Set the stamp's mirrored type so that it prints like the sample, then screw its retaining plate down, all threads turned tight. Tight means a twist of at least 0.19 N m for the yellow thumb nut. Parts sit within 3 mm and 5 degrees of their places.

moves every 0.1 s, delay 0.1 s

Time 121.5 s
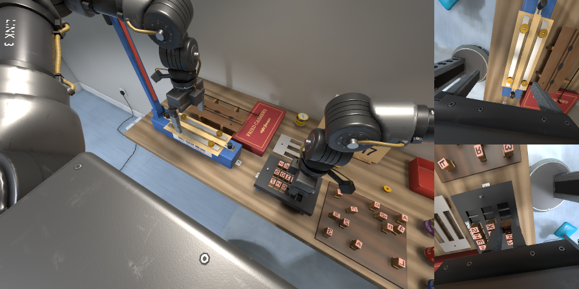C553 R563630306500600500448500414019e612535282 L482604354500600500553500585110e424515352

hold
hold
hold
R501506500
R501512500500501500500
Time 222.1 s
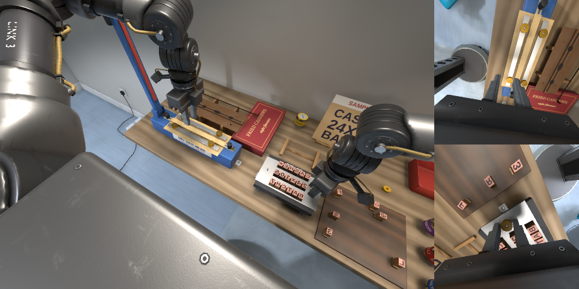C553 R583634306500600500422500438027e626539271 L482604354500600500552500585027e424516353

R527480503500478500500
R538490505500463500500
R545498506500452500500
R546500506500448500500e512490484
R546500506500447500500e510490486
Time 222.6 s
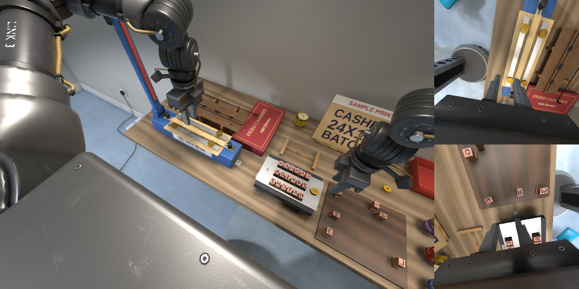C553 R600628308500600500468500405036e633531263 L482604354500600500552500585027e424516353

R545500506500448500500e507491489
R545500506500448500500e505491491
R546500506500447500500e506498492
R546499506501447500500e506502493
R546500505501447500500e506506494
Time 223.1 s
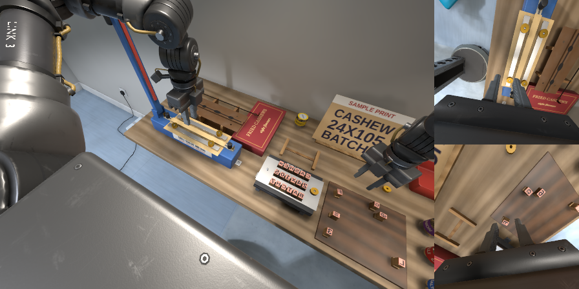C553 R624628312499600500557500418036e636529258 L482604354500600500552500585027e424516353

R546500506501447499500e504507497
R545500506500447499500e501507501
R544502506500448499500e499511505
R544506506500448500500e497515508
R539515505500448500500e496521510
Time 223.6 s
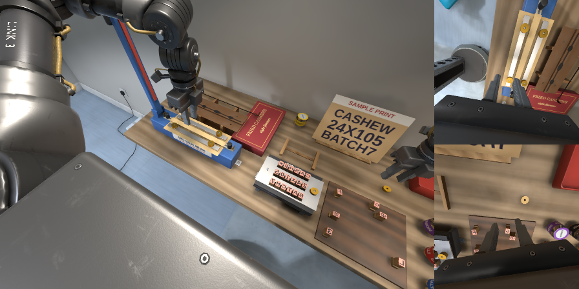C553 R650629315500600500600500506036e637534260 L482604354500600500552500585027e424516353

R532527504500447500500e495532513
R521535503501454499500e496539510
R511537502501467499500e496537507
R505532500500481499500
R501524500500492500500
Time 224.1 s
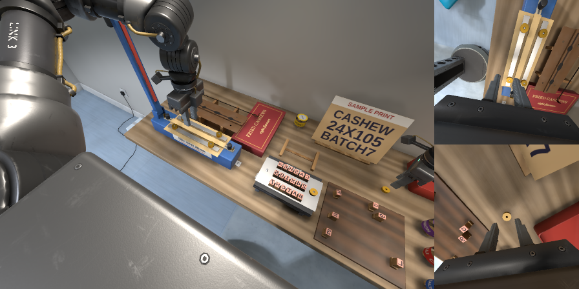C553 R660645316500600500573500568036e633551265 L482604354500600500552500585027e424516353

R500513500
hold
hold
hold
R499506499
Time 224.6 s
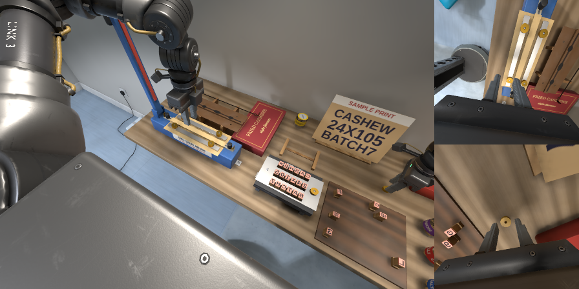C553 R660649316500600500572500569036e633554265 L482604354500600500552500585027e424516353

R499512499
R499514499
R500511500
R500507499
R500503500
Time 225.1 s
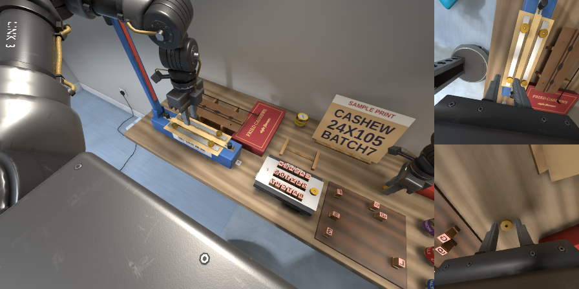C553 R659654316500600500572500569036e632558266 L482604354500600500552500585027e424516353

R499501500
hold
R500500500500500500464
hold
hold
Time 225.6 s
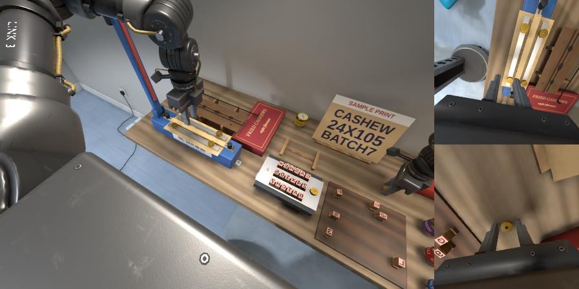C553 R659655316500600500572500569028e632558266 L482604354500600500552500585027e424516353

hold
R500498500
R500491500
R500482500
R500469499500497500500
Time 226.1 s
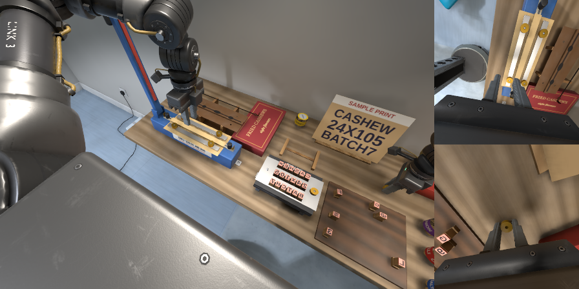C553 R659651316500600500572500569024e633555265 L482604354500600500552500585027e424516353

R498460499500494500500
R492453500500492500500
R482453501499489500500
R466464503499488500500
R452480505499488500500
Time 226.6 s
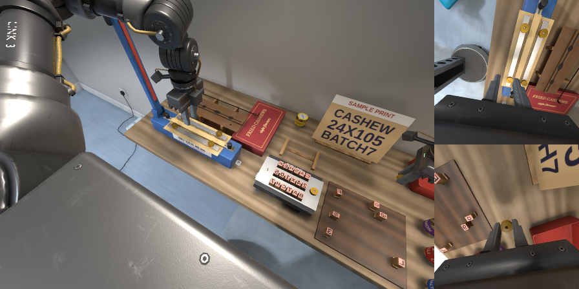C553 R649629317501600500559500581024e636538261 L482604354500600500552500585027e424516353

R444492506500488501500
R443498507500488501500
R443500506500488501500
R442500506500487500500
R442500506500487500500
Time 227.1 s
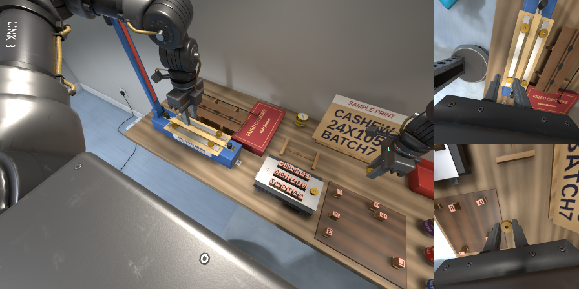C553 R620628320501600500539499592024e632533264 L482604354500600500552500585027e424516353

R442500506500488500500
R442500506500488501500
R443500506500488501500
R442500506500488501500
R442500506500488500500
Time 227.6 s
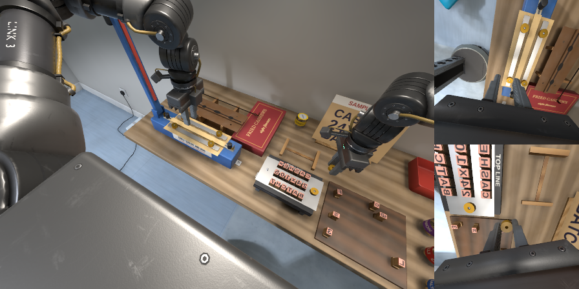C553 R593628323500600500520500598024e621533275 L482604354500600500552500585027e424516353

R442501506500487500500
R442502506500487500500
R443504506500488500500
R444507506500488500500
R451508505500489501500
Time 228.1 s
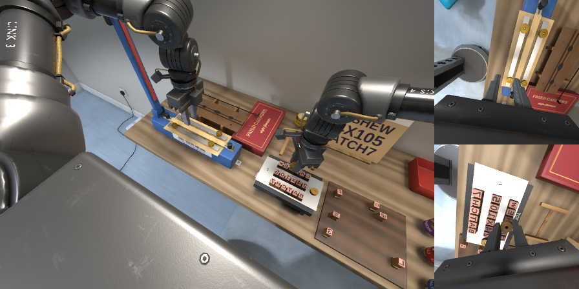C553 R560630326500600500496500600024e602535287 L482604354500600500552500585027e424516353

R459507504500491501500
R470505503500494500500
R481504502500496500500
R491502501
hold
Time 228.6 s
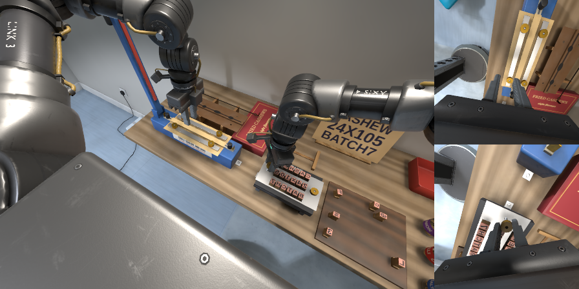C553 R549632327500600500487500599024e591537291 L482604354500600500552500585027e424516353

hold
hold
hold
R499504499
R499507499
R499508499
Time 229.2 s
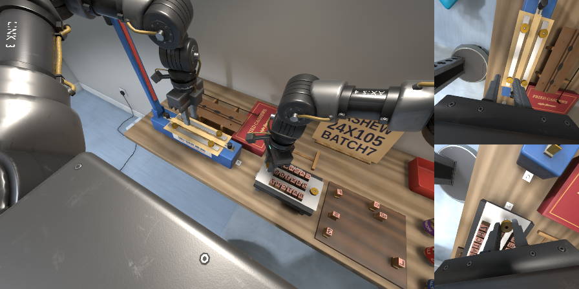C553 R548633327500600500487500599024e591538292 L482604354500600500552500585027e424516353

R500507500
R500506500
R500506500
hold
hold
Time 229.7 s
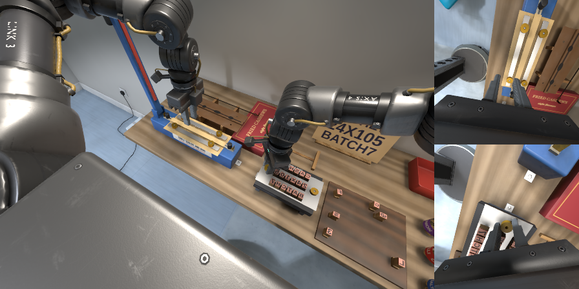C553 R548637327500600500487500599024e590540292 L482604354500600500552500585027e424516353

hold
R501502500500524500500
R501502500500549500500
R501502500500562500500e504509499
R501502500500563500500e500503500
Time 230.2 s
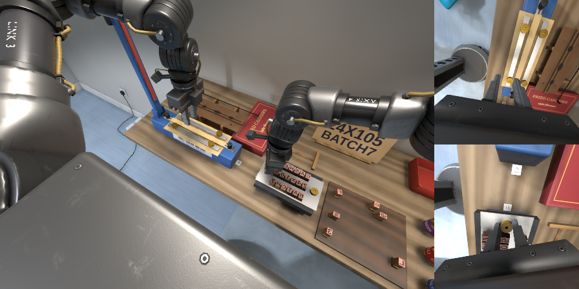C553 R548635327500600500551500586024e592542292 L482603354500600500552500585027e424515353

R500502500500563499500e499503501
R500502499500563500500e501504500
R500502499500563500500e499500500
R500502499500563500500
R500502499500563500500e501501500
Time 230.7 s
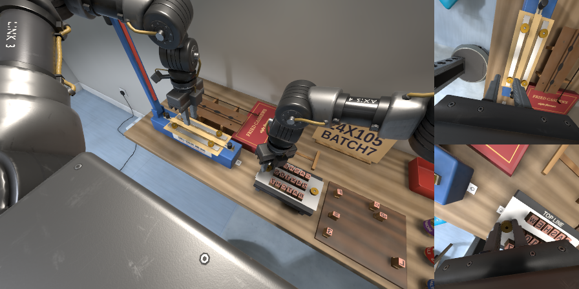C553 R548636327500600500600500503024e592543292 L482604354500600500552500585027e424516353

R500502499500563500500e501499500
R499502499500563500500e500499500
R499502499500563500500e501500500
R499502499500563501500e500502500
R499502499500563501500e501500500
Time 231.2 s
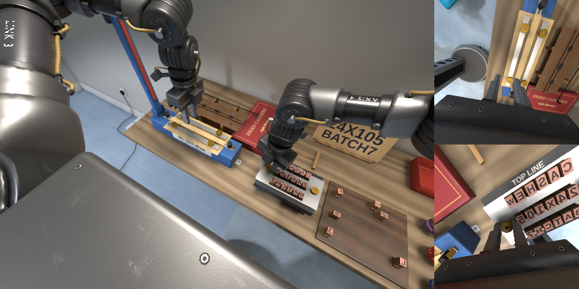C553 R549636327500600500545500411024e592543292 L482604354500600500552500585027e424515353

R499502499500563501500e502502500
R499502499500563500500e501502500
R499502500500563500500e500501500
R499501500500562501500e500502500
R499501500500563501500e501500500
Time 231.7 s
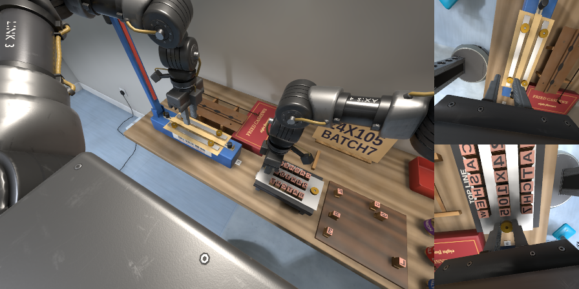C553 R549637327500600500440500420024e592543292 L482604354500600500552500585027e424516353

R499502500500559501500e501501500
R499501500500538500500
R499501500500515500500
hold
hold
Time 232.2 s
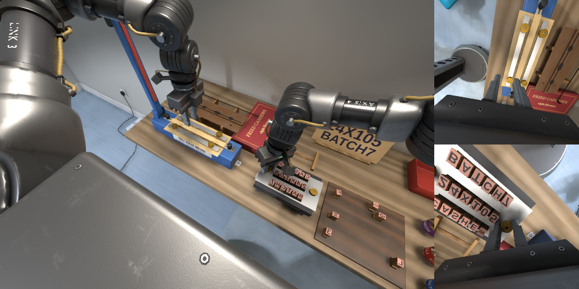C553 R548638327500600500406500465024e592545292 L482605354500600500552500585027e424516353

R500500500500500500500
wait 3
R500500500500500500510
R500500500500500500506
hold
hold
R500500500500498500500
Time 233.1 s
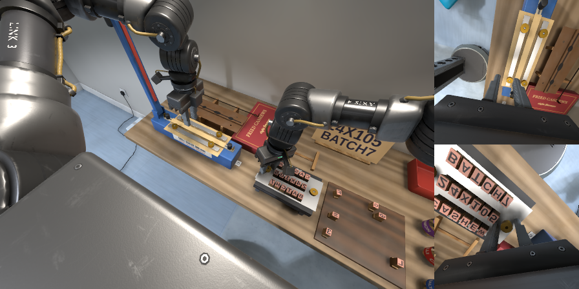C553 R548638327500600500406500465030e592545292 L482605354500600500552500585027e424516353

R500497500500480500500
R499494500500456500500
R499493500500442500500e495480500
R500493500500438500500e493478500
R500495500500438500500e492480500
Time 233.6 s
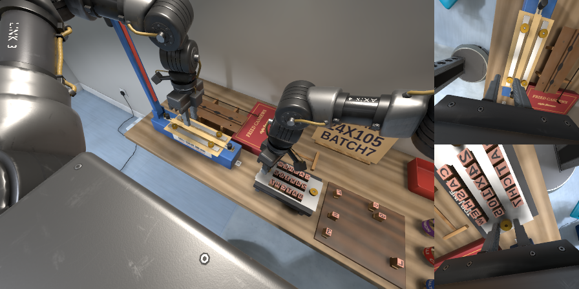C553 R548636327500600500445500417030e590538292 L482605354500600500552500585027e424516353

R500497500500437500500e492483500
R501499500500438500500
R501500500500438500500
R500500500500438500500e495492500
R500500500500437500500e499499500
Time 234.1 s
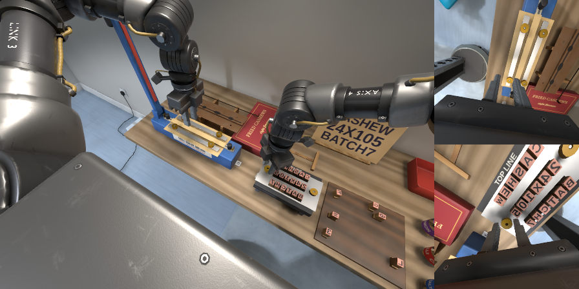C553 R548635327500600500551500414030e586531292 L482605354500600500552500585027e424516353

R500500500500437500500e501502500
R501500499500437500500e500500500
R500500500500438500500e500500500
R500500500500437500500e501501500
R500502500500437500500e502503500
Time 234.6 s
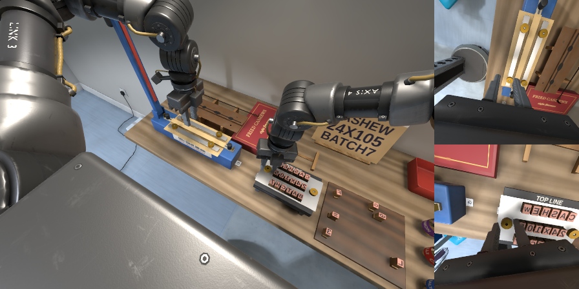C553 R548635327500600500598500520030e586531292 L482605354500600500552500585027e424516353

R500504500500437500500e500505501
R500507500500438500500e501507501
R500507500500438500500e500506501
R500505499500438500500e499504501
R500502500500439500470e501502500
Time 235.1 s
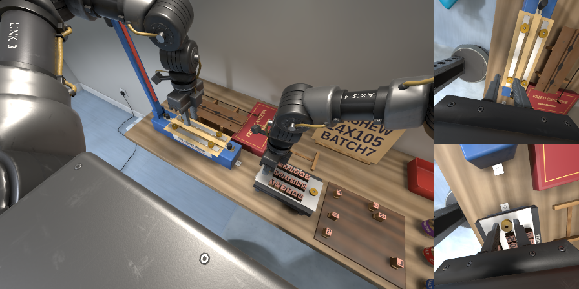C553 R548638327500600500525500597030e586534292 L482605354500600500552500585027e424516353

R500500500500458500500
R500500500500482500500e501502500
hold
R500499500500501500500
R500500500500520500500
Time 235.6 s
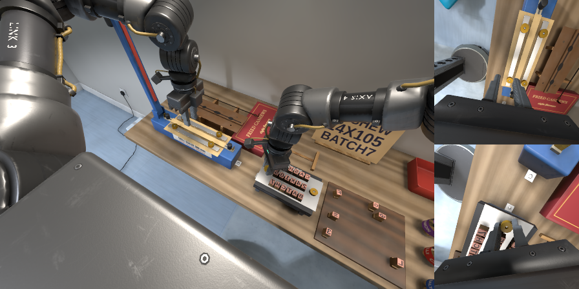C553 R548638327500600500487500599024e587534292 L482605354500600500552500585027e424516353

R500500500500544500500
R500500500500558500500
R500500500500562500500
R500500500500562500500
R500500499500563500500
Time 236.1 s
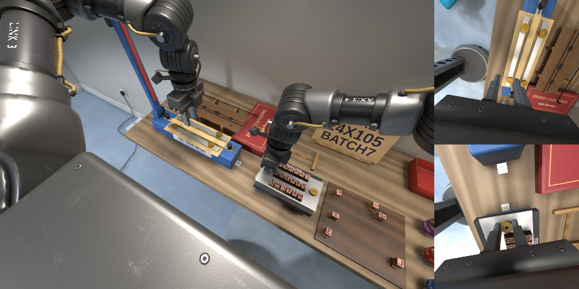C553 R548638327500600500566500575024e590542292 L482605354500600500552500585027e424516353

R500500499500562500500e505509499
R500500499500562500500e503504500
R500500499500563500500e501499500
R500500499500562500500e501499500
R499500499500563500500e499499500
